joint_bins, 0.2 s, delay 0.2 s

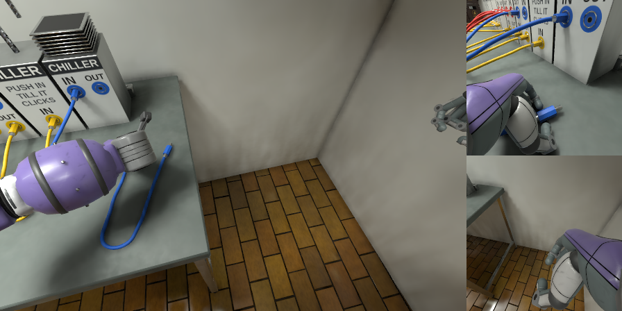R joints 84 89 -64 93 116 -65 -1, 424 -403 191, -26 42 -87, 96 17 -20, 16, tips 17 25 107, 17 68 108, 6 43 74, -10 40 66. L joints 66 46 -71 98 11 -90 151, 548 291 -1, 53 -5 -85, -8 -100 0, 16, tips 17 -25 106, 17 -69 108, 7 -44 73, -10 -40 65. Torso joints 469. Base. Head 0 52. Camera 143 0 500, 62 0 -79, 0 -100 0

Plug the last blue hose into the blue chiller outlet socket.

128 128 128 128 128 128 128 41 128 128 128 128 128 128 128 128 128 128 128 128 128 128 128 128 128 128 128 35 128 126 128 128 131 128 127 128 130 128 128 128 128 128 128 128 128 128
